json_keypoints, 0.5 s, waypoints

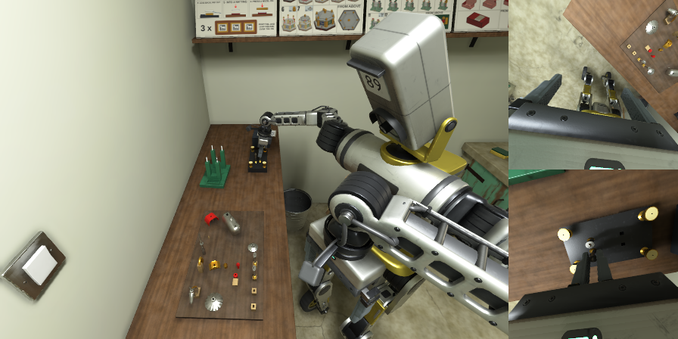R 73 -687 81, 15 -9 -98, -52 -86 0, 14. L 379 140 378, 0 0 -100, 0 -100 0, 110. Base. Camera 596 275 809, -36 -71 -61, -88 47 -3
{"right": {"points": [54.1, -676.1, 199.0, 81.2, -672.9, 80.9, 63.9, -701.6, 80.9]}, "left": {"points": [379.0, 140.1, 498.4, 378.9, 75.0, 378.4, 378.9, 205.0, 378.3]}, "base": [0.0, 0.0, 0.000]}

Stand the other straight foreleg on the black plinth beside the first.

{"right": {"points": [53.4, -677.2, 195.1, 83.5, -669.5, 77.0, 60.5, -707.5, 77.1]}, "left": {"points": [378.9, 139.9, 498.4, 378.9, 74.8, 378.4, 378.8, 204.8, 378.3]}}
